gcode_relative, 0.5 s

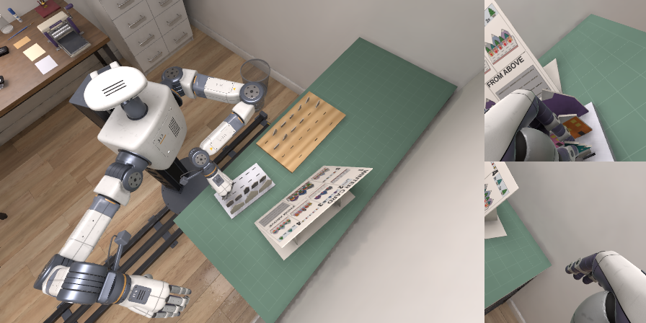R 402 -478 1164, 0 0 -100, 100 0 0, 96, tips 15 -12 123, 21 106 124, 4 106 125, -13 107 122, -28 104 102. L 393 -134 869, 10 -7 -99, -89 45 -12, 0, tips 15 -39 124, 16 -52 126, 7 -45 64, -10 -42 57, -22 -41 52. Base. Camera 629 -346 1877, -19 35 -92, 94 32 -8

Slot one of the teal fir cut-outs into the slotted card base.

T2 G91 G1 X2.4 Y0.4 Z-13.6
